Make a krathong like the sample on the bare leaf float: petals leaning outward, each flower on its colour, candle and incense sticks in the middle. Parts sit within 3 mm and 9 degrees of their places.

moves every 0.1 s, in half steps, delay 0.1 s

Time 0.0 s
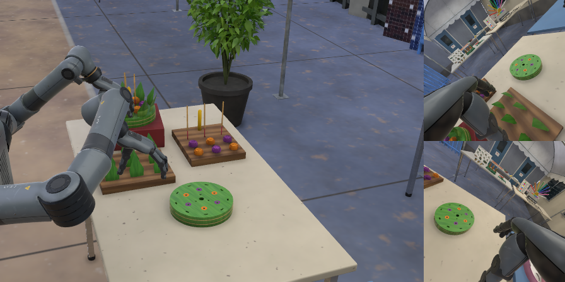C528 R454695561500600500599500513096t517487622i529606624m506607625r482607621e429657468 L418696659501600500401501488096t517513622i529394623m506393625r482393621e325706657

hold
L500490500
L500476500
L500452500
L500424500
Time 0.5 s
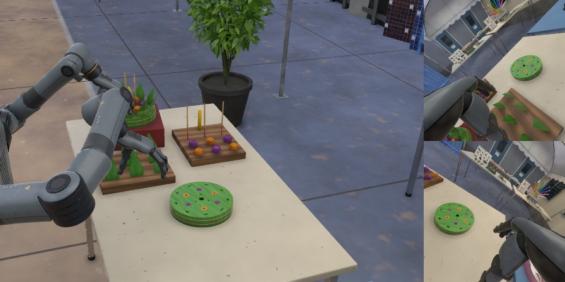C528 R454695561500600500599500513096t517487622i529606624m506607625r482607621e429657468 L418691659500600500401500488096t517513622i529394623m506393625r482393621e327703659

L500406500
L499402498e518422522
L499422498e503424515
L499452498e500452507
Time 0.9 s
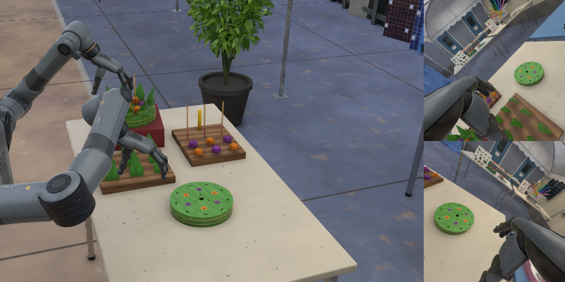C528 R454695561500600500599500513096t517487622i529606624m506607625r482607621e429657468 L418671658500600500401500488096t517513622i529394623m506393625r482393621e332688663

L500476500
hold
hold
hold
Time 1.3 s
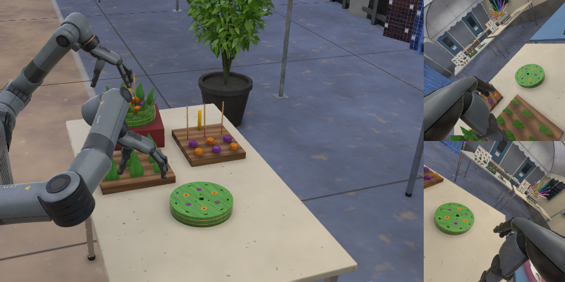C528 R454695561500600500599500513096t517487622i529606624m506607625r482607621e429657468 L418668658500600500401501488096t517513622i529394623m506393625r482393621e332686663

hold
B500500503
B500500512
B500500524
L497500502 B500500537
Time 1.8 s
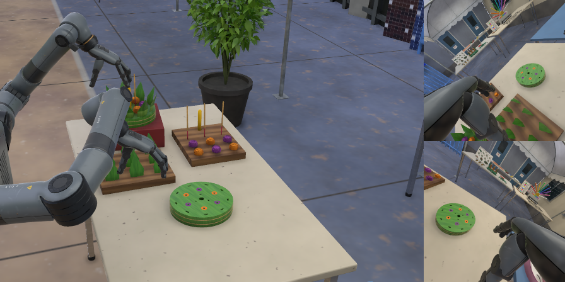C528 R453695564500600500599500516096t517487622i529606624m506607625r482607621e431657471 L414668661500600500401500485096t517513622i529394623m506393625r482393621e328686663

R498498504 L495500503 B500500547
B500500556
R497500502 B500500563
L497500500 B500500570
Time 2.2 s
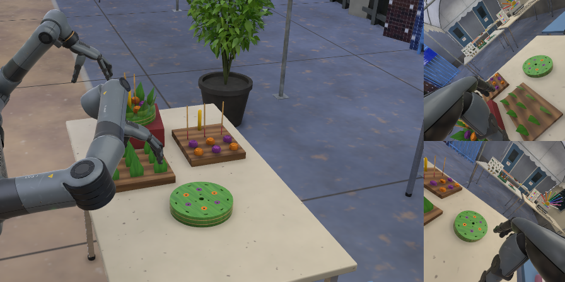C528 R447695584500600500595500532096t517487622i529606624m506607625r482607621e440657488 L392669673500600500405500469096t517513622i529394623m506393625r482393621e307686661

B500500575
B500500579
L498500501 B500500580
B500500579
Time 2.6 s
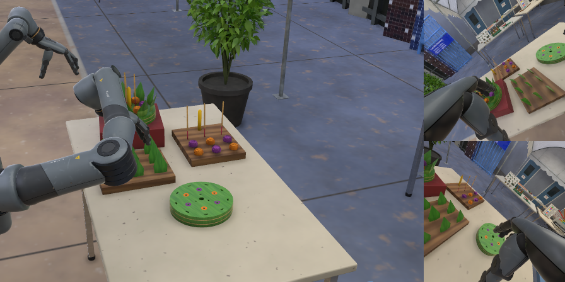C528 R432695609500600500585500552096t517487622i529606624m506607625r482607621e448657515 L358669683500600500415500448096t517513622i529394623m506393625r482393621e279686652

B500500576
B500500572
B500500565
B500500558
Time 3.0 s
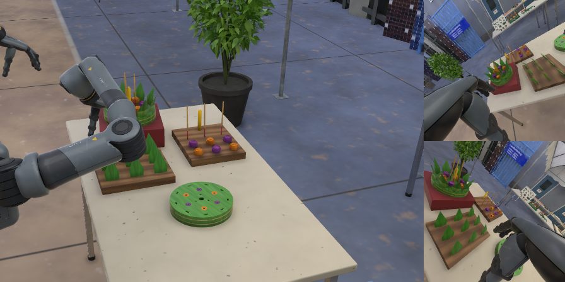C528 R413695629500600500572500570096t517487622i529606624m506607625r482607621e449657540 L326669686500600500428501431096t517513622i529394623m506393625r482393621e254686638

B500500548
L503498498 B500500538
R503500498 B500500527
L504500499 B500500516
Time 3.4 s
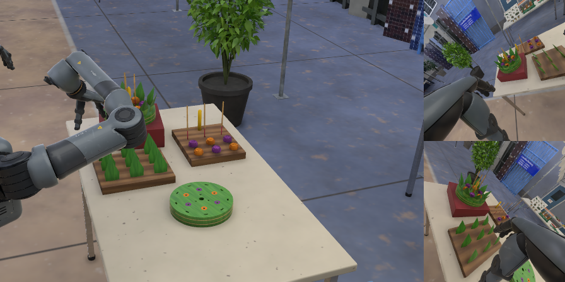C528 R401695639500600500563500578096t517487622i529606624m506607625r482607621e448657554 L307669684500600501437501423096t517513622i529394623m506393625r482393621e242686628

R503500498 L506500501 B502500505
B509500500
B520500499
B532500499
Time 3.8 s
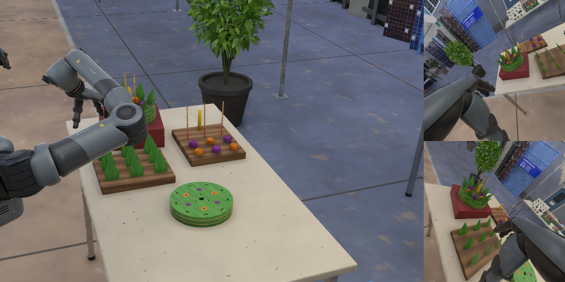C528 R402694641500600500562500578096t517487622i529606624m506607625r482607621e450657559 L308668686501600501437501422096t517513622i529394623m506393625r482393621e244686630

R506504508 B542500499
B552500500
B558500500
B563500500
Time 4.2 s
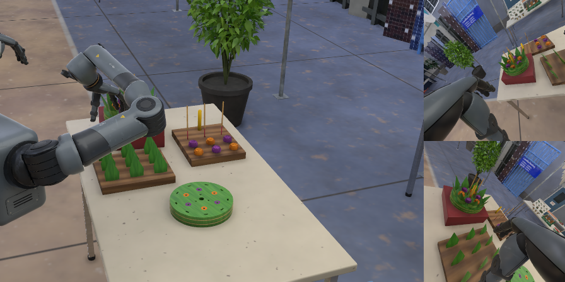C528 R416695659500600500562500578096t517487622i529606624m506607625r482607621e463657575 L322669703500600501437501422096t517513622i529394623m506393625r482393621e257686647

L500500500 B566500500
B565500501
B562500501
B558500500
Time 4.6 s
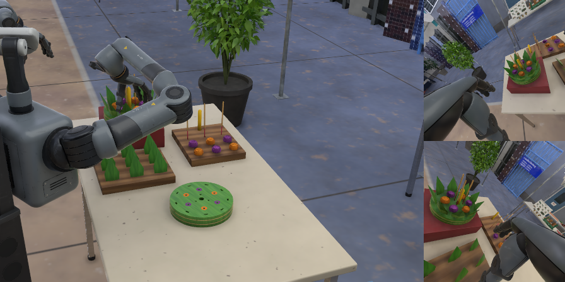C528 R434695681500600499562501578096t517487622i529606624m506607625r482607621e481657597 L340669726500600500437500422096t517513622i529394623m506393625r482393621e275686669

B551500500
B543500500
B533500500
B521500500
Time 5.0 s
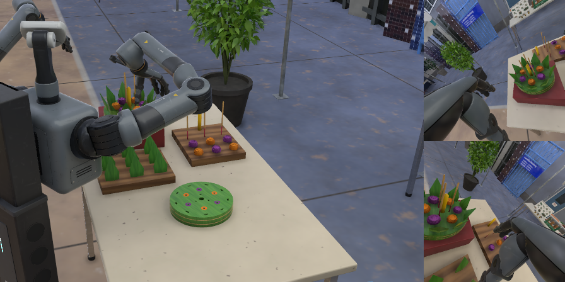C528 R445695695500600499562501578096t517487622i529606623m506607625r482607621e491657609 L351669740500600500437500422096t517513622i529394623m506393625r482393621e285686681

B509500500
B502500496
B499500487
B499500475
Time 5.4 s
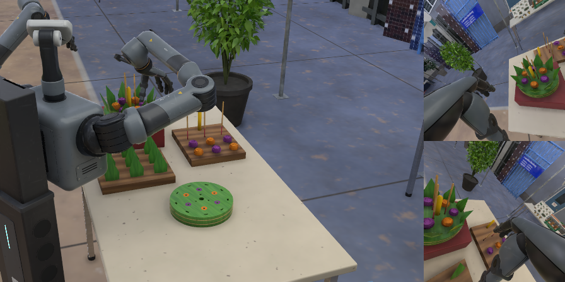C528 R448694696500600500563500578096t517487622i529606623m506607625r482607621e495657612 L355668742500600501436501423096t517513622i529394623m506393625r482393621e289686687

R506502501 L506500501 B500500464
B500500455
L504500499 B500500448
R499498496 B500500441
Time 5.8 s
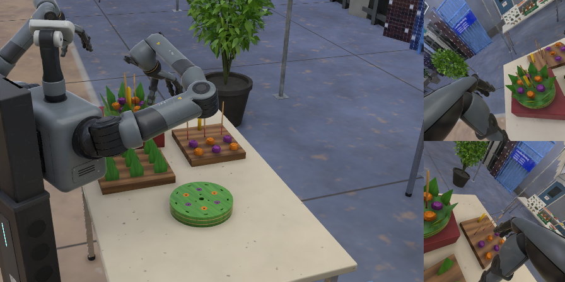C528 R462695687500600500572500569096t517487622i529606623m506607625r482607621e496657597 L375669744500600500427500432096t517513622i529394623m506393625r482393621e302686697

L500498497 B500500434
R502500499 B500500428
B500500423
B500500421
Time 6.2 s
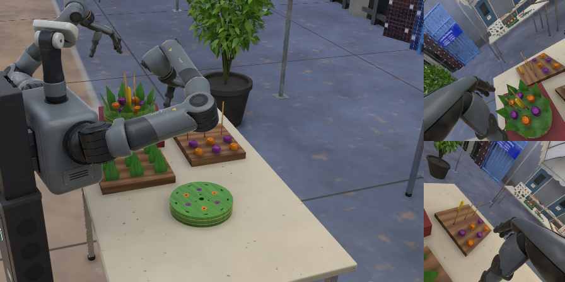C528 R479695667500600500585500552096t517487622i529606623m506607625r482607621e495657572 L406669741500600500414500448096t517513622i529394623m506393625r482393621e326686711

R500500497 B500500419
L500500500 B500500418
L500500500 B500500419
B500500423
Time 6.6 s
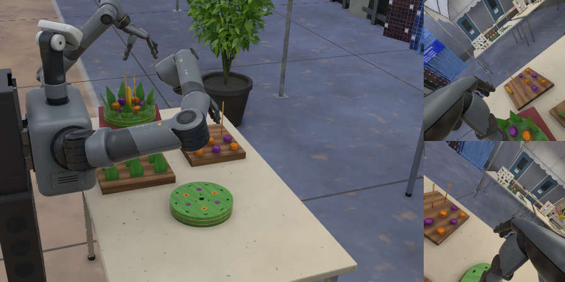C528 R494695640500600500595500530096t517487622i529606623m506607625r482607621e486657544 L441669730500600500405500470096t517513622i529394623m506393625r482393621e356686720

B500500426
B500500431
B500500437
B500500444
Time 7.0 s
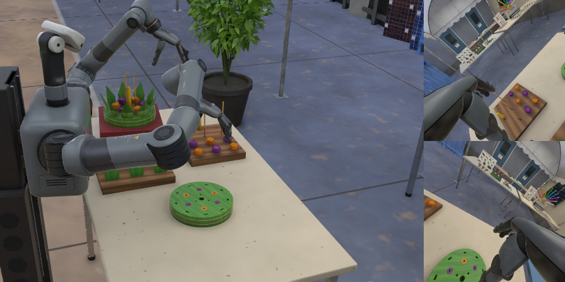C528 R502695615500600500600500510096t517487622i529606623m506607625r482607621e474657523 L469669714500600500400500491096t517513622i529394623m506393625r482393621e383686722

L498500501 B500500453
R500498503 B500500462
L497500502 B500500472
B500500481
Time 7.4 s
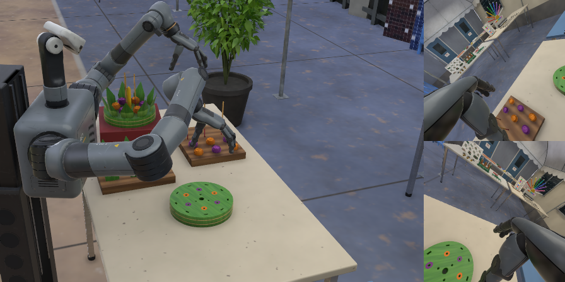C528 R504695600500600500600500498096t517487622i529606623m506607625r482607621e465657512 L483669702500600500400500503096t517513622i529394623m506393625r482393621e398686720

R500500503 B500500491
R498500504 L498500501
hold
hold
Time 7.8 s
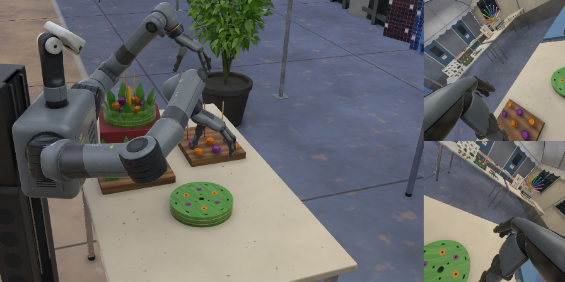C528 R503695598500600500600500496096t517487622i529606623m506607625r482607621e463657511 L484669700501600500400501505096t517513622i529394623m506393625r482393621e400686720

hold
hold
R500498500 L500498500
R500492500e500492500 L500492500e500492500
R500480500e500480500 L500480500e500480500
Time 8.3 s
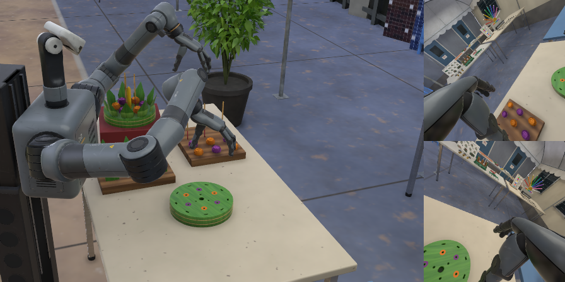C528 R504694598500600500600500496096t517487622i529606623m506607625r482607621e463656511 L484668701500600500400500505096t517513622i529394623m506393625r482393621e400685720

R499468498e500468500 L499468498e500468500
R499460498e500460500 L499458498e500460500
R499450498e500454500 L499450498e503452500
R500446500e498452501 L500446500e503448500
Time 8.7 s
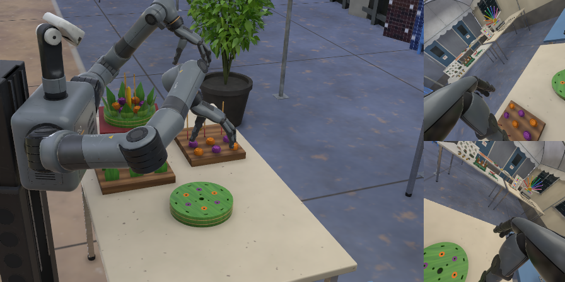C528 R503685598500600500600500496096t517487622i529606623m506607625r482607621e463648511 L484659700501600500400501505096t517513622i529394623m506393625r482393621e401677720

R500454500e498458501 L500456500e500456500
R500464500e500464500 L500464500e500464500
R500464500e500464500 L500464500e500464500
R500466500e500464500 L500464500e500466500
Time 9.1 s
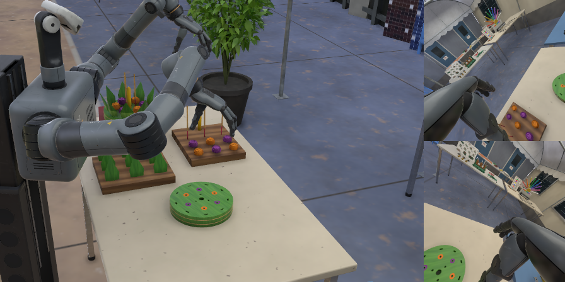C528 R503676598500600500600500496096t517487622i529606623m506607625r482607621e463639511 L484650700501600500400500505096t517513622i529394623m506393625r482393621e401668720

R500466500e500466500 L500466500e500466500
R500466500e500466500 L499466498e500466500
R500464500e500466500 L499464498e500466500
R500466500e500466500 L500466500e500468500
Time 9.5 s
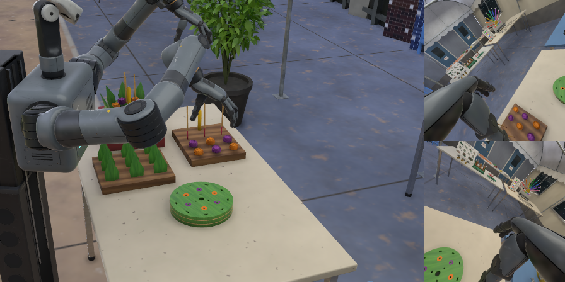C528 R504668598500600500600500496096t517487622i529606623m506607625r482607621e463631511 L484642700501600500400501505096t517513622i529394623m506393625r482393621e401660720

R500468500e500468500 L500466500e500468500
R500470500e500468500 L500468500e500468500
R500468500e502468499 L500468500e500468500
R499462498e502462499 L500464500e500464500
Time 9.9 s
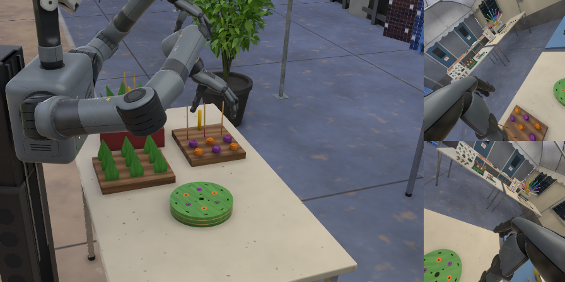C528 R504661598500600500600500496096t517487622i529606623m506607625r482607621e463624511 L484635700500600500400500505096t517513622i529394623m506393625r482393621e401653720

R497456500e500456500 L499456498e500456500
R500456500e500456500 L499456498e498456501
R500458500e500458500 L498458501e500458500
R500460500e500460500 L500460500e500460500
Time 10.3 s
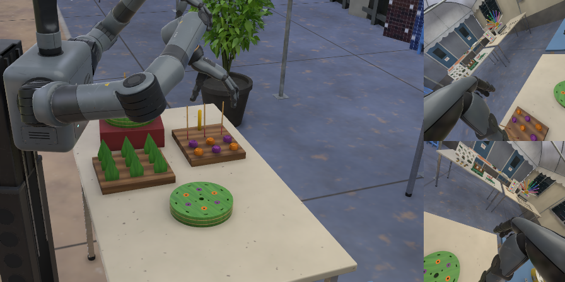C528 R503652598500600500600500496096t517487622i529606623m506607625r482607621e463615511 L484626700501600500400501505096t517513622i529394623m506393625r482393621e401644720

R500468500e500464500 L500468500e497466500
R500476500e502470499 L500476500e497474500
Le497488500
hold
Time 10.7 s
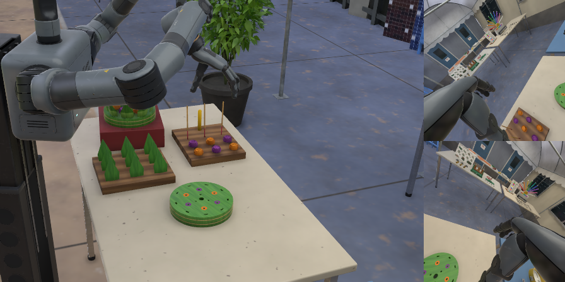C528 R503647598500600500600500496096t517487622i529606623m506607625r482607621e464609511 L484621700501600500400501505096t517513622i529394623m506393625r482393621e400638720

hold
hold
hold
R504498488
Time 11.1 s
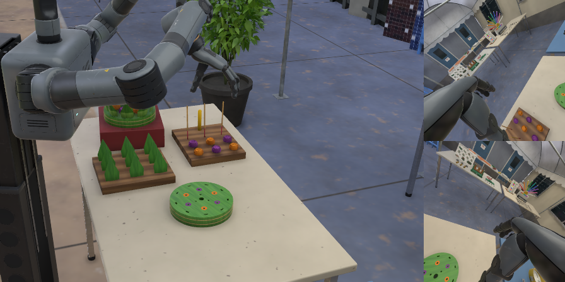C528 R504647598500600500600500496096t517487622i529606623m506607625r482607621e464609511 L484621701501600500400501505096t517513622i529394623m506393625r482393621e400638720

R509500472
R515510448
R520522427
R515538414502498499500
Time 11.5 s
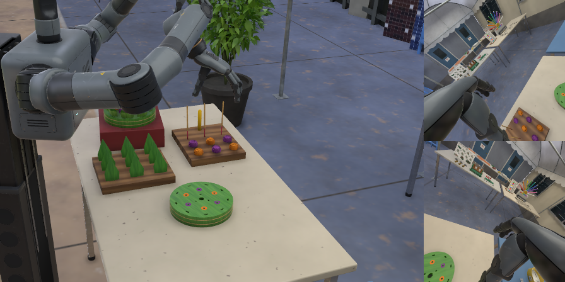C528 R507649588500600500600500496096t517487622i529606623m506607625r482607621e460611502 L484621701501600500400501505096t517513622i529394623m506393625r482393621e400638720

R506552408502494496500
R495564413502480486500 L499498498
R487574419506466477500
R478584423511456470500
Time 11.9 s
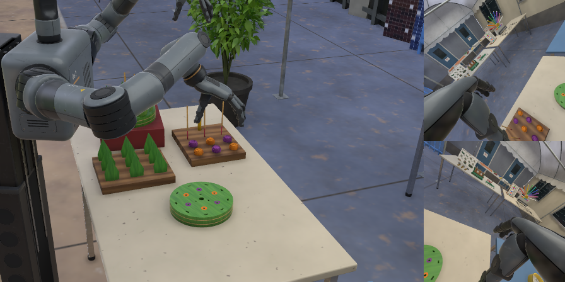C528 R507663570509600504599490510096t517487622i529606623m506607625r482607621e444618482 L484621700500600500400500505096t517513622i529394623m506393625r482393621e400638720

R471592427514452468500
R469598434517450469500
R467598442519450472500
R474578460518462480500
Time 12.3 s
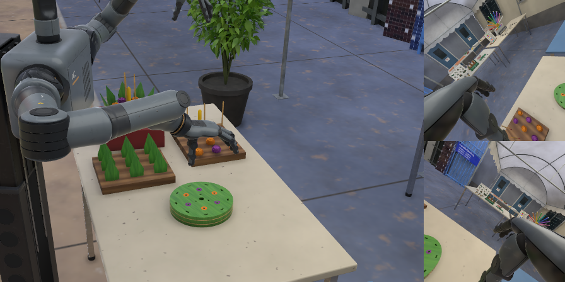C528 R500683556527594522584466542096t517487622i529606623m506607625r482607621e417620467 L484621700501600500400501505096t517513622i529394623m506393625r482393621e400638720

R484556474514476488500
R491544484511482492500
R494540485509484491500
R493540483509484491500
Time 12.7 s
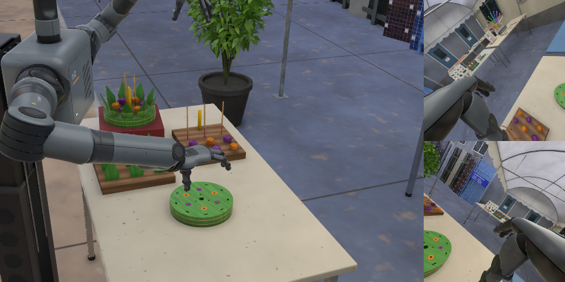C528 R498693552531589535573455551096t517487622i529606623m506607625r482607621e414618467 L484621700501600500400501505096t517513622i529394623m506393625r482393621e400638720

R483562480507488495500
R477590474503492498500
R480600478503496500500
R487590485
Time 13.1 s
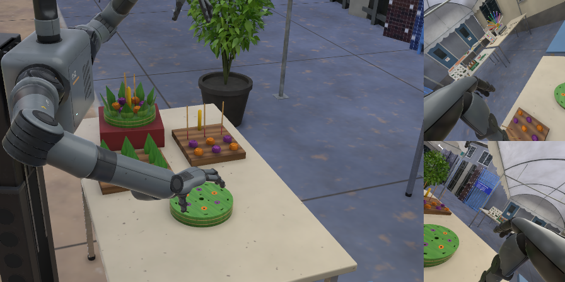C528 R494710548530586540568451554096t517487622i529606623m506607625r482607621e418624467 L484621700501600500400501505096t517513622i529394623m506393625r482393621e400638720

R493568493
R496542498
R497520500
hold
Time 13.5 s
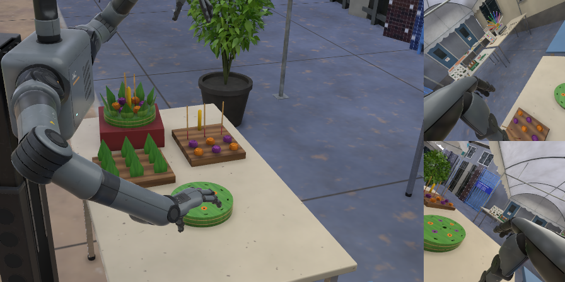C528 R493721547530586541568451554096t517487622i529606623m506607625r482607621e420631468 L484621700501600500400501505096t517513622i529394623m506393625r482393621e400638720

hold
R502500499
hold
hold
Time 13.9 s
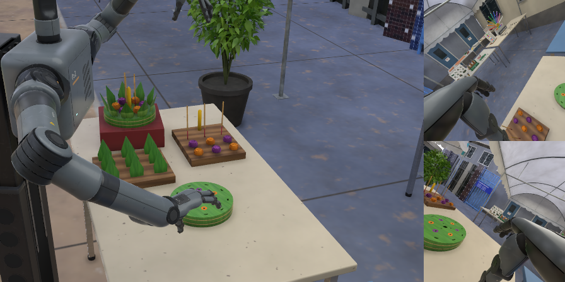C528 R493721547530586540569451554096t517487622i529606623m506607625r482607621e420631468 L484621700501600500400501505096t517513622i529394623m506393625r482393621e400638720

Lr501516502
Lr504543493
Lr505562466
Lr503548449
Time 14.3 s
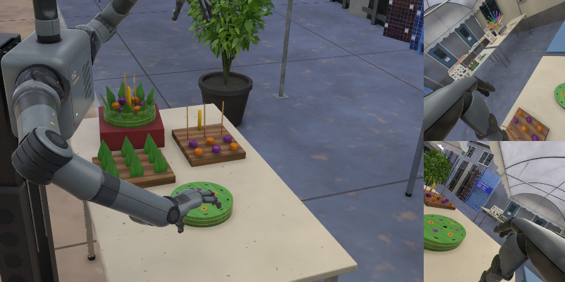C528 R493721547530586540569451554096t517487622i529606623m506607625r482607621e420631468 L484621700501600500400501505096t517513622i529394623m506393625r486437613e400638720

Lr501523458
hold
Lr500501493
Lt500499501i500501501m500502500r500500495
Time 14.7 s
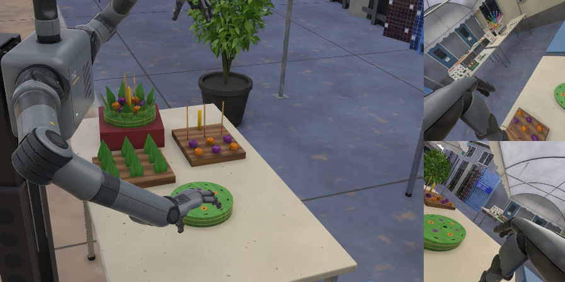C528 R493721547530586540569451554096t517487622i529606623m506607625r482607621e420631468 L484621700501600500400501505096t517513622i529394623m506393625r487460571e400638720

L503510500t500493502i499507501m500507500
L508524501t500489502i499511501m500512500
L519550503t500490501i499514500m500512500
L529576504t500489500i499512500m500512500
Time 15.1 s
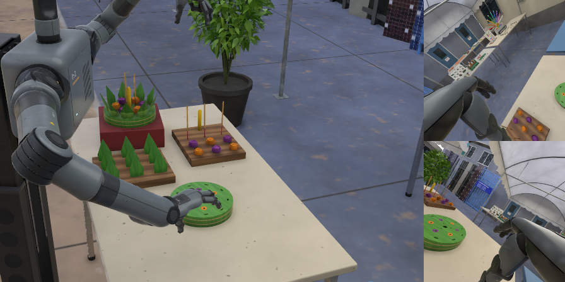C528 R493721547530586540569451554096t517487622i529606623m506607625r482607621e420631468 L486626701500600500400500504082t517503624i528406625m506404625r487460567e399641720

L538598505t500490500i499512500m500512500
L543610506t500489500i499507500m500512500
L543614506t500488500i499505500m500506500e480532492
L543618506t500496500i500505500m500505500e483524493
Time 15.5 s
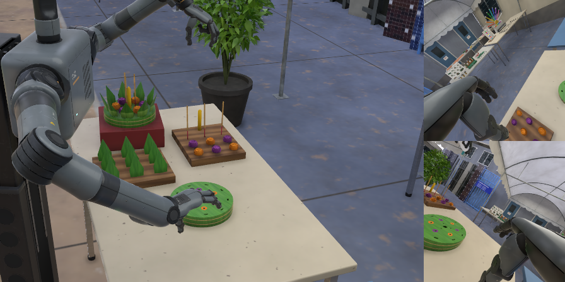C528 R493721547530586540569451554096t517487622i529606623m506607625r482607621e420631468 L495649702500600500400500505057t517490624i527417625m506417625r487460567e396649718

L543618506t500497500m500503500e488522494
L543618506t500501500i500501500m500501500e495522493
L545616508t500492499i500503500m500504499r500500498e503524493
L546616507t500498500i500501500m500501500r500499500e513522494
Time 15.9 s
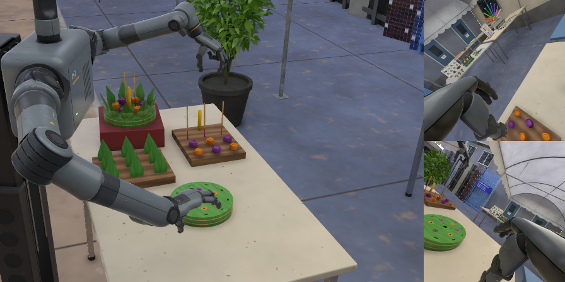C528 R493721547530586540569451554096t517487622i529606623m506607625r482607621e420631468 L505674703500600500400500505050t517487624i527420625m506420624r487460567e395653717

L546618507t500495500i500504500m500503500r500500499
L546616507t500501500i500499500m500499500r500500501
L545616505i500499500
L545616505m500499500
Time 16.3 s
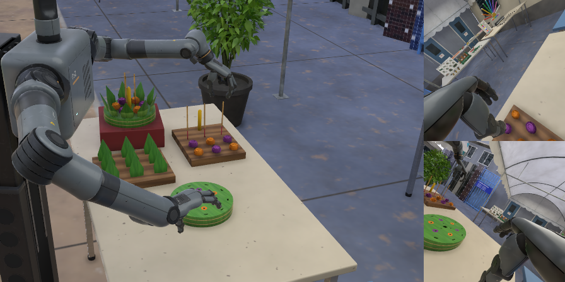C528 R493721547530586540569451554096t517487622i529606623m506607625r482607621e420631468 L515700705500600500400500505047t517484624i526422625m506421624r487460567e401659715

L545616508
L546616507498498497500
L543608506
L538596505500500497500
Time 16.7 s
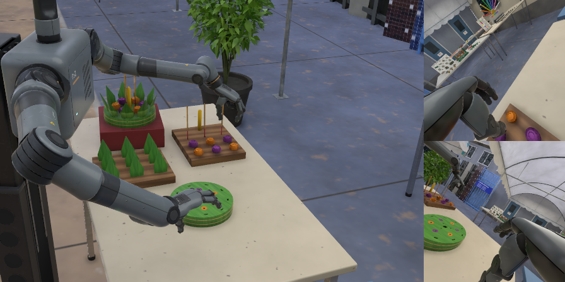C528 R493721547530586540569451554096t517487622i529606623m506607625r482607621e420631468 L524724706500600498400500504048t517485623i526421625m506421624r487460567e410669708

L527570503
L517542503
L508520501
hold
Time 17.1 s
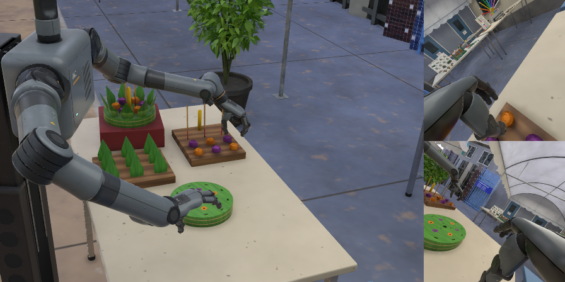C528 R493721547530586540569451554096t517487622i529606623m506607625r482607621e420631468 L528735707501600499400501504048t517485623i526421625m506421624r487460567e415674704

hold
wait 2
L501506502
L501516502
L500532503
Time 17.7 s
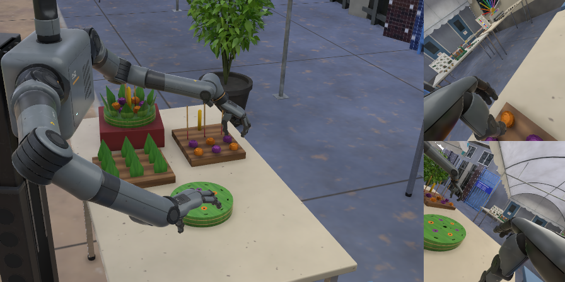C528 R493721547530586540569451554096t517487622i529606623m506607625r482607621e420631468 L528736707501600499400501504048t517485623i526421625m506421624r487460567e416674703

L500546503501498502500
L498552501
L500548500
L500536500
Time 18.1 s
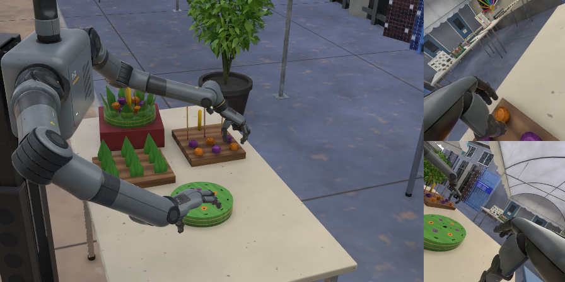C528 R493721547530586540569451554096t517487622i529606623m506607625r482607621e420631468 L528746707500600499400500503048t517485623i526421625m506421624r487460567e418678700

L499522498
L497510500
hold
hold
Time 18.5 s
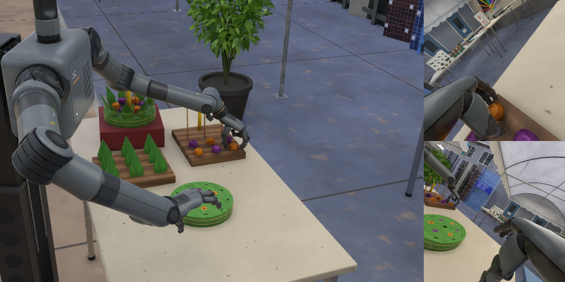C528 R493721547530586540569451554096t517487622i529606623m506607625r482607621e420631468 L528750707501600499400501503048t517485623i526421625m506421624r487460567e418679699

L500500500t500497500i500503500m500502500
Lt500495500i500505500m500505500
hold
L500500500t500496500i500505500m500505500
Lt500496500i500505500m500505500
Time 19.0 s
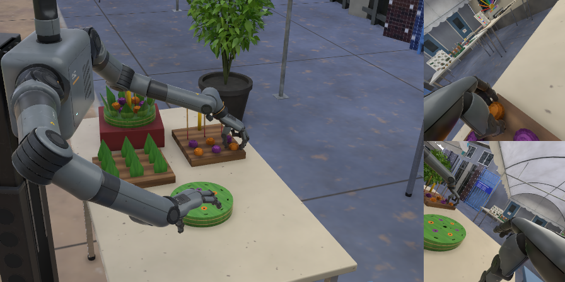C528 R493721547530586540569451554096t517487622i529606623m506607625r482607621e420631468 L528750707501600499400501503039t517481623i526426625m506425624r487460567e418679699

Li500505500m500505500
Lt500496500i500505500m500505500
Lt500496500i500505500m500505500
Lt500501500i500502500m500500501
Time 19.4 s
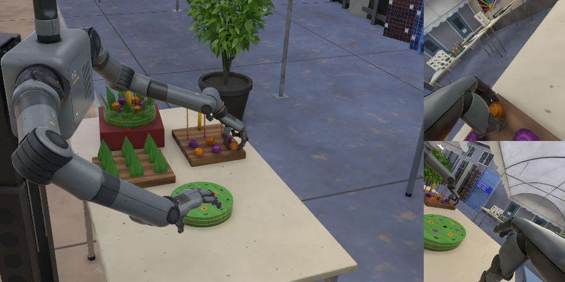C528 R493721547530586540569451554096t517487622i529606623m506607625r482607621e420631468 L528750707501600499400501503030t517478624i526431625m506431625r487460567e418679699

Lt500496499m500501499r500500499
Lt501490498i500503499m500503498r500500497
Lt501486497i500506498m500506497
Lr500500497
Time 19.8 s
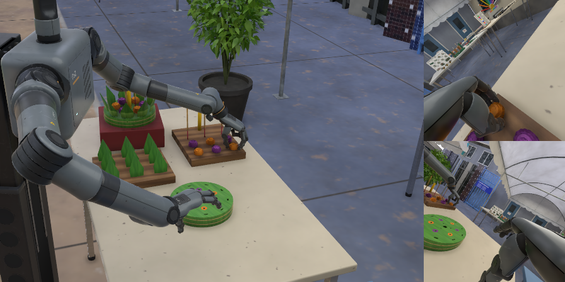C528 R493721547530586540569451554096t517487622i529606623m506607625r482607621e420631468 L528750707501600499400501503029t517477623i525432625m506431624r487460565e418679699

Li499507498m500506498r500500497
Lm500506499r500500497
Lr500500497
Lt501488498r500500497
